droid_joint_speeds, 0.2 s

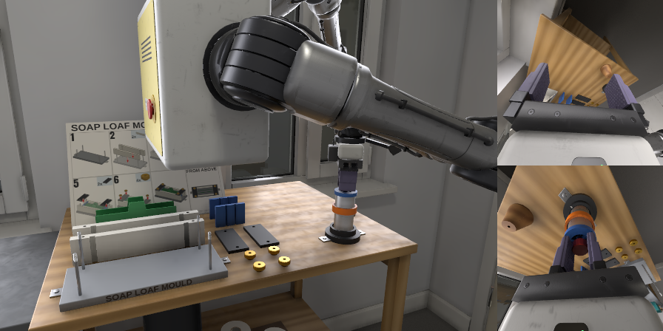R joints 68 20 -84 121 -108 99 130, 358 -12 140, 0 0 -100, -52 -85 0, 25. L joints 133 -17 146 99 46 53 -24, 533 320 277, 0 0 -100, 36 -93 0, 94. Torso joints 505. Base. Camera -162 -673 387, 36 90 -24, 93 -37 0

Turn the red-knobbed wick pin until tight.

[-0.12, -0.02, 0.13, 0.01, -0.05, 0.14, 1.81, 0.85, 0.01, 0.00, 0.00, 0.00, -0.01, 0.01, 0.01, 0.00, -0.006, 0.000, 0.000, 0.00]
